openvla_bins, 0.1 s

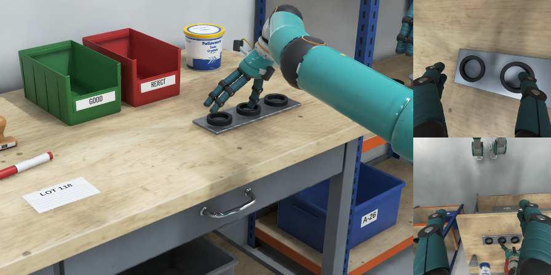R 439 -194 1368, -1 90 43, -77 27 -58, 126, tips 0 -75 146, 12 74 147, -12 74 147. L 61 -79 1606, -48 75 46, 65 -5 76, 126, tips 0 76 145, 12 -74 147, -12 -74 147. Camera 659, 1 -90 -43

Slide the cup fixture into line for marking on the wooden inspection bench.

128 128 128 128 128 128 255 128 128 128 128 128 128 128 128 128 127 125 125 128 128 128 255 128 128 128 128 128 128 128 128 128
